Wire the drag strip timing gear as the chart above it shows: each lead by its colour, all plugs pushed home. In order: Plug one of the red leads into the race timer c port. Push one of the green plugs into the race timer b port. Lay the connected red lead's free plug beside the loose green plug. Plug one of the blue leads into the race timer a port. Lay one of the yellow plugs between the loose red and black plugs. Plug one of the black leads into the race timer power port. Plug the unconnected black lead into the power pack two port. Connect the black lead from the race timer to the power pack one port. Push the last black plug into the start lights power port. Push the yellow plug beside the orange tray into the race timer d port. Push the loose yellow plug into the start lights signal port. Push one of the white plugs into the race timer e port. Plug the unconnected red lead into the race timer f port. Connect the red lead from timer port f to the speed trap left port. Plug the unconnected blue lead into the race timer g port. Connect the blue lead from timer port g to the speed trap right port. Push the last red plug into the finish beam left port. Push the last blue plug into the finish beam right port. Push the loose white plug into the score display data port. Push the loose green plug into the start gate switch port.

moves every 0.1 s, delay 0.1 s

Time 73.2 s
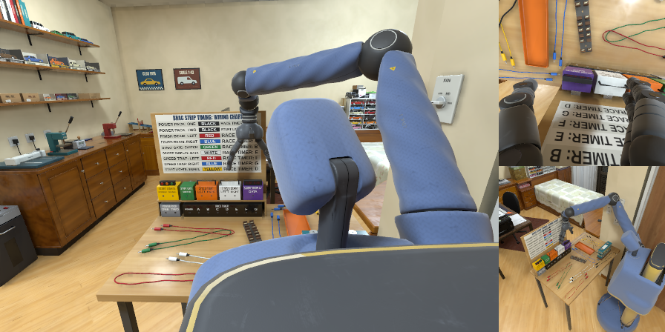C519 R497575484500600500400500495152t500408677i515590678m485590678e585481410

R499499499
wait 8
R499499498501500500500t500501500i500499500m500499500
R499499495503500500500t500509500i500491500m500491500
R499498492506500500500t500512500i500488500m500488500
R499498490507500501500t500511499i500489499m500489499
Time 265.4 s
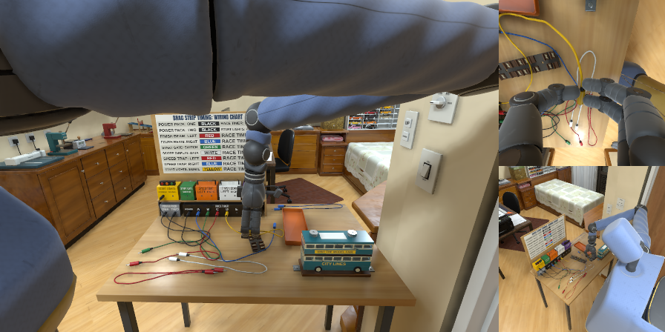C519 R497604409492600499491498400003t500486659i515509660m485513661e582487342

R503446511497513500500
R503446512498513500500t500511493i500492495m500489494e500486498
R500451512498513500500e497484503
R495459511498512500500t500512493i500491495e496483507
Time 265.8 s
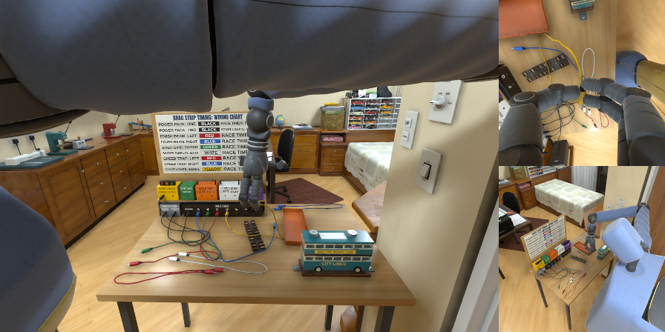C519 R499582414491600498472496404003t500486659i515509660m485513661e582482340

R492466511498510500500e494479510
R486468515498511500500e491475516
R477467520498514501500t500513492m500488493e486474524
R467472523498515501500e481468531
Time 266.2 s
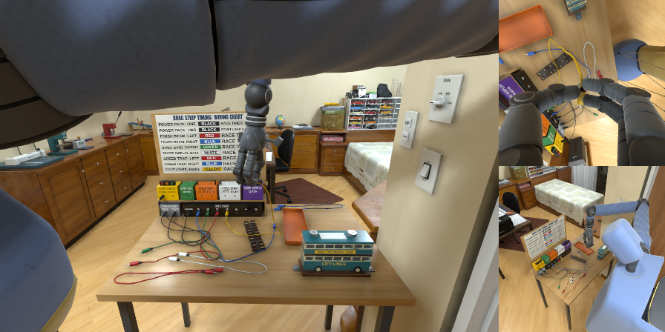C519 R497567419490599498456494410003t500486659i515509660m485513661e580473344

R459479526498515501500e475460536
R455486526498514501500e472462537
R454491526499513501500e473474536
R454496525500513502500e473484535
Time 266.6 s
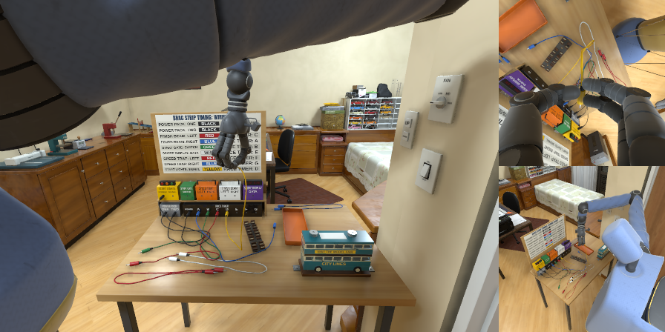C519 R481558431488599497438490422003t500486659i515509660m485513661e569457360

R454501525500514502500e474493535
R454504525500515502500e473499536
R453509524499515502500e472502536
R454512523500515502500e473506534
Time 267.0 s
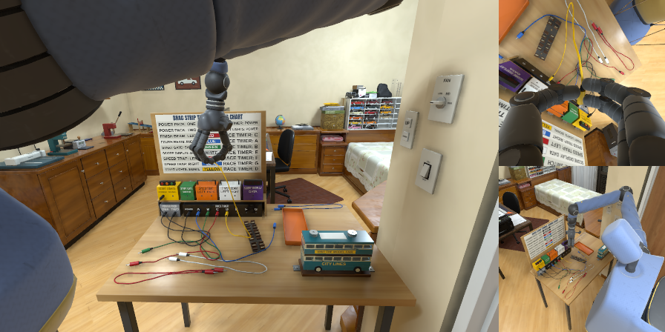C519 R462558442486599498423488437003t500486659i515509660m485513661e557451377

R455517522500515502500e473510533
R456519521500515503500e475513530
R457522521501516503500e474515529
R458523521501516503500
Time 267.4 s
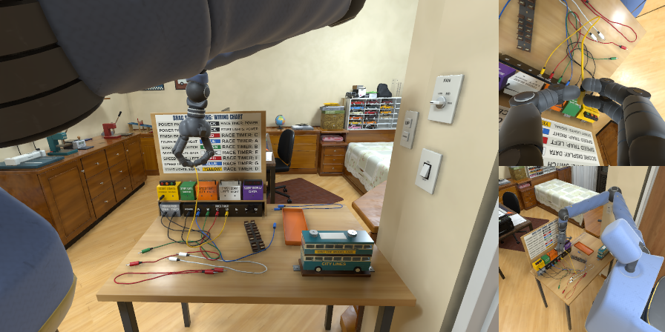C519 R443565453484599500411485456003t500486659i515509660m485513661e543452393

R458524521501516502500
R459525520501515502500
R461529518501514502500e473523525
R465535516501512503500e475525522
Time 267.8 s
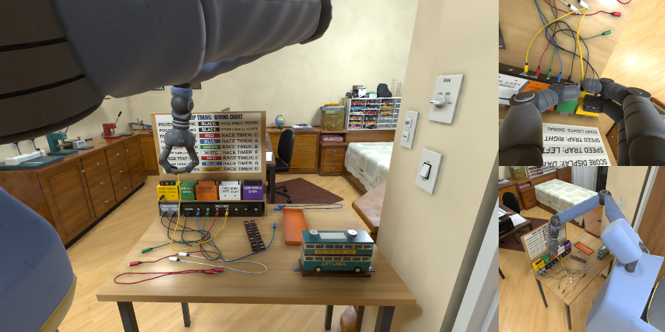C519 R425576463482598504404483478003t500486659i515509660m485513661e530459407

R472541513501510502500
R479547510501508502500
R484548507502507502500e486536513
R488545505502505501500e490536510
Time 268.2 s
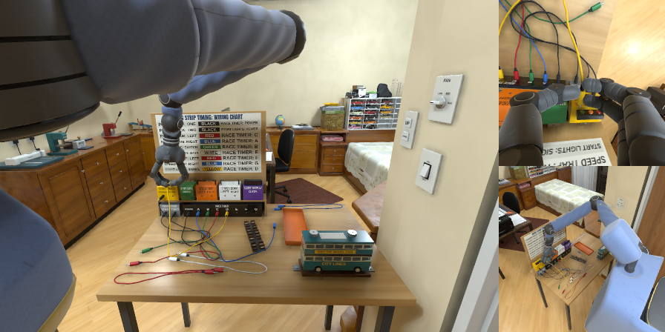C519 R413593470480598506402481493003t500486659i515509660m485513661e519470416

R491535503501503501500e495534506
R495523501501503501500
R497510500
R498501499501500500500
